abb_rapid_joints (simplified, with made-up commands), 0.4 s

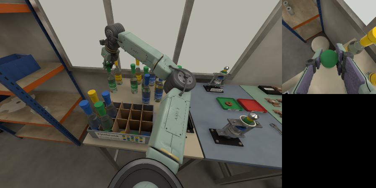R joints 23 104 -69 83 -83 77 8, 807 296 224, 31 48 -82, 84 -55 0, 30. Torso joints 611. Base. Head 6 42. Camera 240 9 507, 74 8 -67, 11 -99 0
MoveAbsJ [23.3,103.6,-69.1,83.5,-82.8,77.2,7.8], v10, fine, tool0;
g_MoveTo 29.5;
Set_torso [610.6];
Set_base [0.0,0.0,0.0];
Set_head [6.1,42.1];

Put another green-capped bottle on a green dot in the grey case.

MoveAbsJ [24.0,107.9,-63.1,82.0,-76.7,82.6,4.0], v200, fine, tool0;
g_MoveTo 0.0;
Set_base [-0.2,0.2,0.0];
Set_head [6.0,42.0];
